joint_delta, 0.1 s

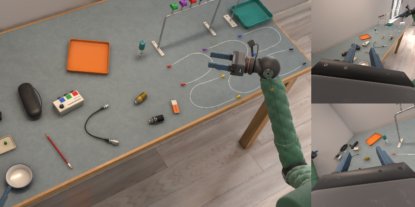R joints 19 28 10 124 -110 67 3, 739 -314 1046, 73 66 -17, 58 -73 -36, 74. L joints 14 40 33 108 106 -81 121, 662 571 1089, 62 -78 -11, -76 -55 -35, 40. Torso joints 590. Camera 75 701 2396, 37 -43 -82, -58 -80 16

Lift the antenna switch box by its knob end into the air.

R533464432521325532654500 L509503472496512482488500
